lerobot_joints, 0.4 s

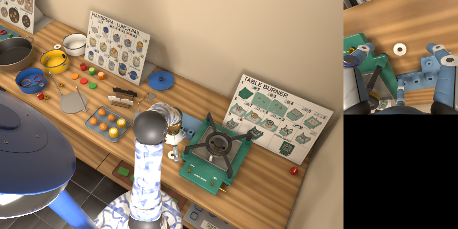R joints -26 25 -8 120 7 36 -33, 430 132 943, 0 1 -100, 68 73 0, 124, tips 0 -70 146, 60 35 147, -61 35 147. Torso joints 585. Base. Camera -102 -197 2079, 49 31 -81, 54 -84 1
{"j1.pos": -26.4, "j2.pos": 25.0, "j3.pos": -8.3, "j4.pos": 119.5, "j5.pos": 6.8, "j6.pos": 35.9, "j7.pos": -33.5, "grip.pos": 87, "thumb_x.pos": 0.0, "thumb_y.pos": -69.7, "thumb_z.pos": 146.3, "index_x.pos": 59.8, "index_y.pos": 34.5, "index_z.pos": 146.7, "middle_x.pos": -61.2, "middle_y.pos": 35.4, "middle_z.pos": 146.6, "t1.pos": 585.0, "forward.pos": 0.0, "left.pos": 0.0, "turn_left.pos": 0.0}

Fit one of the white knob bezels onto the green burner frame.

{"j1.pos": -26.3, "j2.pos": 25.7, "j3.pos": -8.1, "j4.pos": 119.7, "j5.pos": 6.9, "j6.pos": 34.9, "j7.pos": -33.6, "grip.pos": 79, "thumb_x.pos": 0.0, "thumb_y.pos": -65.3, "thumb_z.pos": 146.4, "index_x.pos": 53.3, "index_y.pos": 31.2, "index_z.pos": 146.7, "middle_x.pos": -53.8, "middle_y.pos": 31.6, "middle_z.pos": 146.6, "t1.pos": 585.0, "forward.pos": 0.0, "left.pos": 0.0, "turn_left.pos": 0.0}
